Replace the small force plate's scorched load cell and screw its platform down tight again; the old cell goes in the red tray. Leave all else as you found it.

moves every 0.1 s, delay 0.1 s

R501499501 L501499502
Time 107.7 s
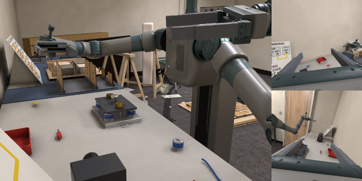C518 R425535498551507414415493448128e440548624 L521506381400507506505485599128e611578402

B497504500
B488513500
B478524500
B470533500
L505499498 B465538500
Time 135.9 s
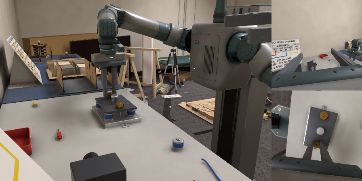C518 R477578485500600500417500445027e475499570 L550506367400507506505485599128e641578387

R500499502500428500500
R500499502500428500500
R500499502500429500500e497513499
R500499502500428501500
R500499502500428501500
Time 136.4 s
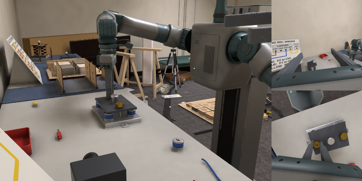C518 R477578485500600500506500400027e473505570 L550506367400507506505485599128e641578387

R500499502500428500500
R500499502500429500500e498510498
R500499502500432500500
R500499501500451500500
hold
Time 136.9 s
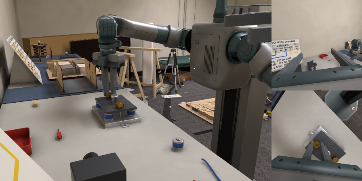C518 R477578485500600500589500454027e472509571 L550506367400507506505485599128e641578387

hold
hold
hold
hold
R500499501499503500510
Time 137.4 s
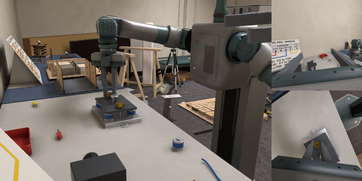C518 R477578485500600500597500476027e472510570 L550506367400507506505485599128e641578387

R500499501499509500500
R500499501500527500500
R502499501500545500500
R502499501500559500500e503489498
R501499501500564500500
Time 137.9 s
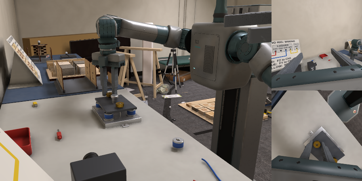C518 R477578485500600500583500445037e472510571 L550506367400507506505485599128e641578387

R500498502500566500500
R501499502500566500500
R500499501500566500500
R501499501500566500500
R501499501500567500500e504488498
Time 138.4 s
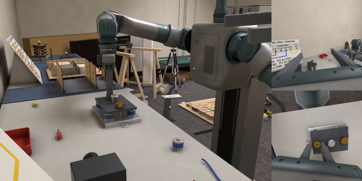C518 R477578485500600500503500400037e473505570 L550506367400507506505485599128e641578387

R501499501500567500500
R500499501499567500500
R501499501499566500500
R500499501499566500500e505486497
R501499501500566500500
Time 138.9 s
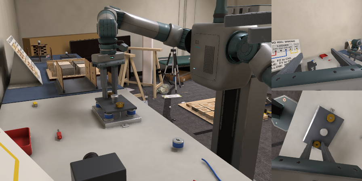C518 R477578485500600500419500441037e475500570 L550506367400507506505485599128e641578387

R501499501500567500500
R501498501500567500500
R500499502500567500500e507484496
R500499502500566500500
R500499502500566500500
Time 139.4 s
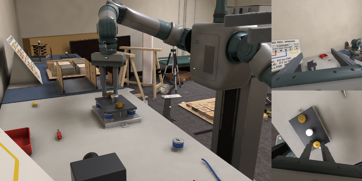C518 R477578485500600500406500534037e477493569 L550506367400507506505485599128e641578387

R500498501500562500500
R501499501499542500500
R501499501500516500483
R501499501500483500500
R500499501500457500500e495512500
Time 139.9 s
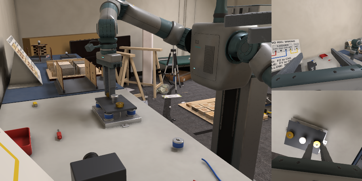C518 R477578485500600500443500582028e480488568 L551506367400507506505485599128e641578387

R500499501500442500500
R500499501500436500500
R500498501499434500504
R500498501499433500500e494515501
R500498501499433500500
